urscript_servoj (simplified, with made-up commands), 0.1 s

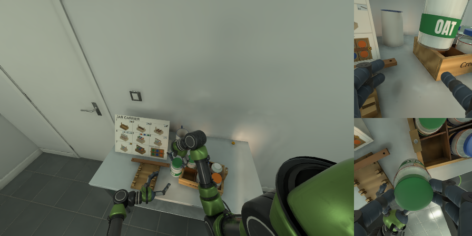R joints 1 5 129 30 -100 153, 474 -163 221, -2 8 -100, -75 -66 -4, 48, tips 0 -33 144, 12 31 147, -12 33 147. L joints -10 -3 82 81 -89 -3, 470 -62 82, 49 -85 -21, -87 -50 0, 85, tips 0 52 145, 12 -51 147, -12 -51 147. Torso joints 704. Base. Head -20 41. Camera 113 -29 878, 71 -26 -66, -34 -94 0
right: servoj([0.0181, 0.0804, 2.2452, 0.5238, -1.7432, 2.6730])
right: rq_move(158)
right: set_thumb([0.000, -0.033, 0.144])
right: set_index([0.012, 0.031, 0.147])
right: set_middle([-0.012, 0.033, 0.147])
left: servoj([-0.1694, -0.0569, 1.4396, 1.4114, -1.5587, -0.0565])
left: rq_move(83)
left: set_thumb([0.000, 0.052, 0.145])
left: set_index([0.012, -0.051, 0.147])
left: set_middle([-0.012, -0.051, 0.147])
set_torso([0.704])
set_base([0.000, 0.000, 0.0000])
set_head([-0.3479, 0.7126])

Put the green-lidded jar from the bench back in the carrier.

right: servoj([0.1442, 0.1113, 2.3297, 0.5915, -1.9464, 2.6115])
right: rq_move(188)
right: set_thumb([0.000, 0.002, 0.131])
right: set_index([0.012, 0.003, 0.138])
right: set_middle([-0.012, 0.003, 0.137])
left: servoj([-0.1693, -0.0565, 1.4386, 1.4112, -1.5582, -0.0565])
left: rq_move(81)
left: set_index([0.012, -0.052, 0.147])
set_base([0.000, 0.000, -0.0001])
